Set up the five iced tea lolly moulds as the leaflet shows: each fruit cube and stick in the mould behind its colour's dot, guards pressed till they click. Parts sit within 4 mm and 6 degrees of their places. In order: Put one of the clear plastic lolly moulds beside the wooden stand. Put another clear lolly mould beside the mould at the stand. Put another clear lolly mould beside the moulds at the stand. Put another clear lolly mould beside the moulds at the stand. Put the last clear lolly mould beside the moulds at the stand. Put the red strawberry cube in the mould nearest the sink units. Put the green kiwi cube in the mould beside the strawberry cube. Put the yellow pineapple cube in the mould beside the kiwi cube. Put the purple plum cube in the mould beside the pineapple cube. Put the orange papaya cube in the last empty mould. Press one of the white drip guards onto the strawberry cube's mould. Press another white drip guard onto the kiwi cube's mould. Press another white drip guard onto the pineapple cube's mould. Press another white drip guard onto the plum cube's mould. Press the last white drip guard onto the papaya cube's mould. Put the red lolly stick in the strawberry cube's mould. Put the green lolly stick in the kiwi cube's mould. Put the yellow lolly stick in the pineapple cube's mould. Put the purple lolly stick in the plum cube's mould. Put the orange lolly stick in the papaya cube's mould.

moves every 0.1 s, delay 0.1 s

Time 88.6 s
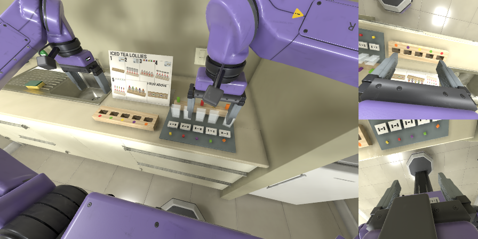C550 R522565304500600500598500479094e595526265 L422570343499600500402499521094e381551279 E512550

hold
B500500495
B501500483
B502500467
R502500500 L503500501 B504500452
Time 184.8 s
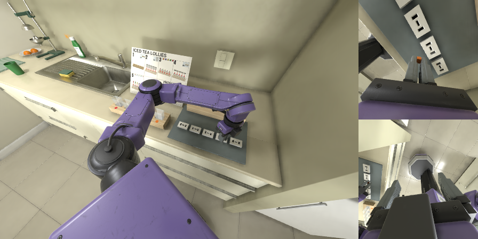C550 R592564236500600500515500401094e606541160 L553625323500600500589500545011e474577350 E546550

hold
L494499503500499500500
L488498506500497500500
L476496512500493500500
L464493518500490500500
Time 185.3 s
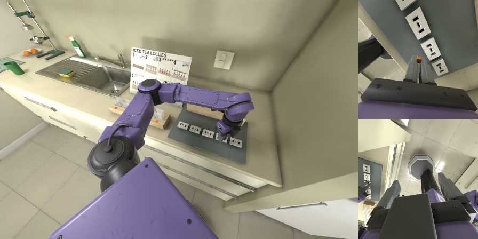C550 R592564236500600500515500401094e605541160 L551625324500600500589500546011e472577350 E546550

L452491524500487500500
L443490528500486500500
L439489530500485501500
L437489531500484501500
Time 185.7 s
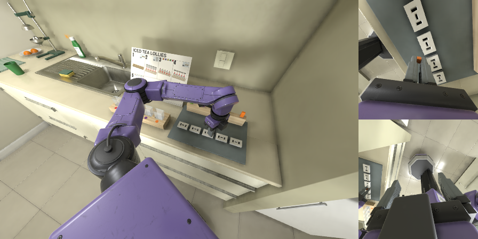C550 R592564236500600500515501401094e606541160 L538622330501600500582499557011e457576350 E546550

L437489531500484501500
L437489531500483501500
L437488531500483501500
L437488531500483501500
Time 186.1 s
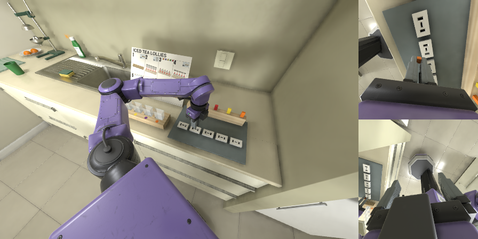C550 R592564236500600500515501401094e606541160 L519619340501600500571499570011e435574345 E546550

L437489531500484500500
L437489531500484500500
L436490531500484501500
L437491531500484501500e462498461
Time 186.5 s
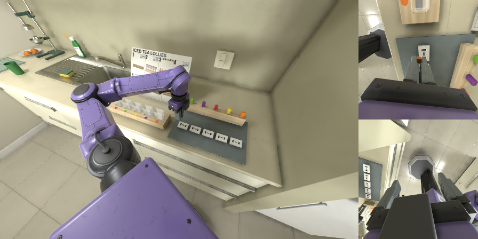C550 R592564236500600500515500401094e606541160 L499615350501600500557499582011e417573335 E546550

L441496529500485501500
L448502526500486501500
L463509519500490501500
L477512512
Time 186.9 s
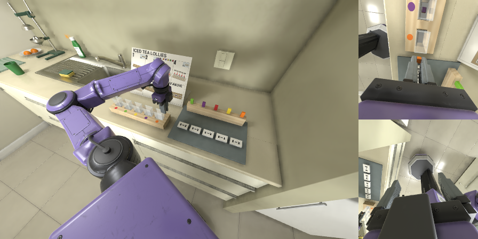C550 R592564236500600500515500401094e606542160 L481614359500600500543500590011e406573323 E546550

L489510505500497500500
L496506502
hold
hold
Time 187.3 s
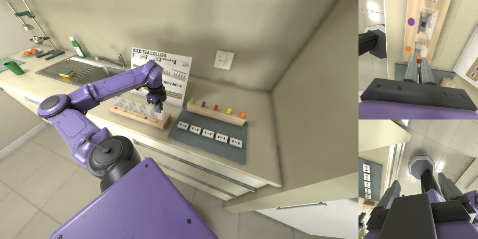C550 R592564236500600500515500401094e606542159 L475617362500600500538500592011e403573320 E546550

hold
L500500500500500500514
L500500500500500500511
hold
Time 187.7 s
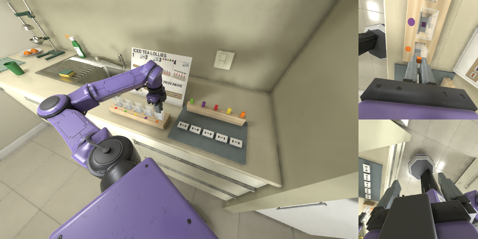C550 R592564236500600500515500401094e606542160 L475617362500600500538500593011e403573320 E546550

hold
L500499500
L501495500
L505492499
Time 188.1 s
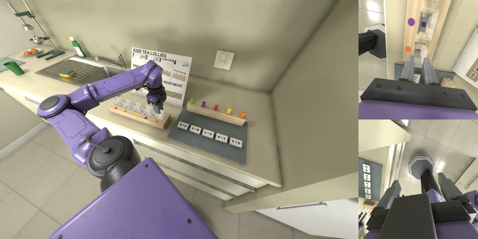C550 R592564236500600500515500401094e606542160 L475617362500600500538500593022e403573320 E546550

L515491495
L527494491500500500534
L541501487
L551509484
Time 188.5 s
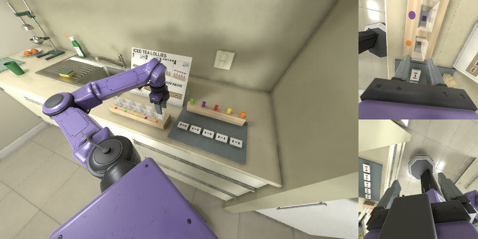C550 R592564236500600500515500401094e606542160 L480615361500600500538500593054e405573322 E546550

L557517482
L558522482
L552526483
L543528486
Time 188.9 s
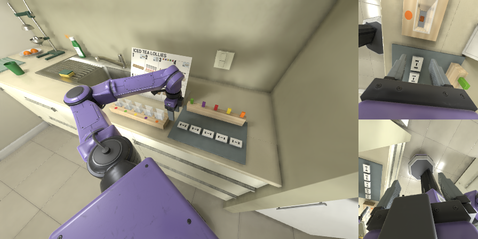C550 R592564236500600500515500401094e606541159 L497620355500600500538500593056e415574333 E546550

L529526490
L517521494
L508514497
L503507499
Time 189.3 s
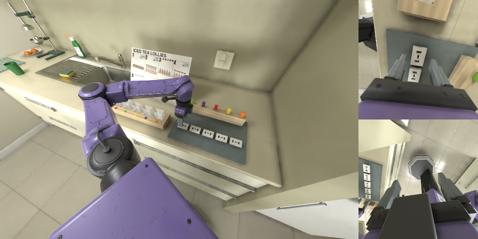C550 R592564236500600500515500401094e605541159 L506628352500600500538500593056e423574339 E546550

hold
hold
hold
L500505500
L500511500
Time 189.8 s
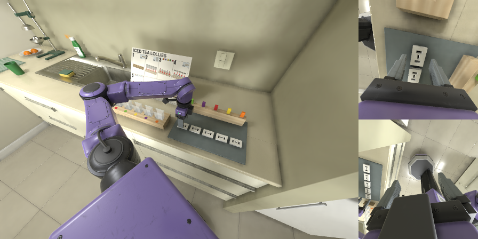C550 R592564236500600500515500401094e606542160 L507629352500600500538500593056e424574339 E546550

L500519500
L500523500
L500521500
L500517499
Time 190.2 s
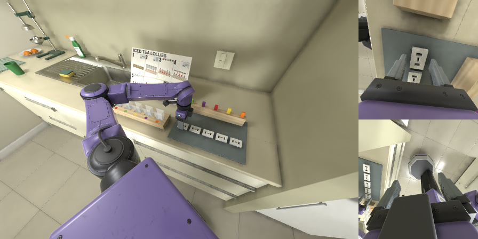C550 R592564236500600500515500401094e606542160 L507634352500600500538500593056e424575339 E546550

hold
hold
hold
L500501500500500500473
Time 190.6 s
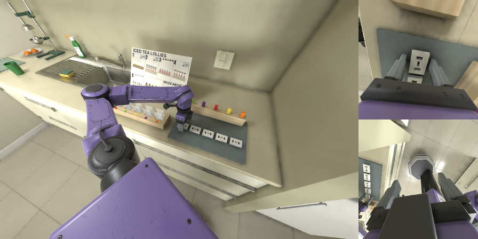C550 R592564236500600500515500401094e606542159 L507638352500600500538500593056e424576339 E546550

hold
hold
hold
L500499500
L500494500
